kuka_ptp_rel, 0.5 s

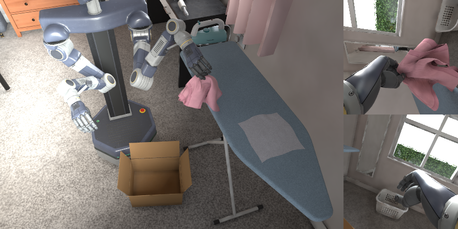R joints -65 37 81 126 15 -74 -32, 512 -124 898, 54 36 -76, 81 1 58, 18, tips 15 30 124, 21 63 126, 4 63 125, -12 64 122, -28 66 109. L joints -11 81 37 103 -34 -102 -85, 528 392 1090, 35 60 -72, -92 35 -16, 0, tips 22 -51 120, 20 -68 125, 6 -46 125, -12 -54 122, -27 -56 109. Torso joints 432. Camera 1286 5 1821, -61 19 -77, 30 95 0

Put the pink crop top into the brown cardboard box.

R: PTP_REL {A1 -11.72, A2 -13.18, A3 23.17, A4 -5.04, A5 29.33, A6 7.27, A7 -15.45}
R: GRIP(18.0)
L: PTP_REL {A1 -15.23, A2 -8.69, A3 5.51, A4 11.45, A5 8.18, A6 1.59, A7 6.84}
L: SET_thumb({thumb_x -0.2, thumb_y -0.9, thumb_z -0.6})
L: SET_index({index_x -0.1, index_y 0.5, index_z -1.1})
SET_torso({t1 0.9})
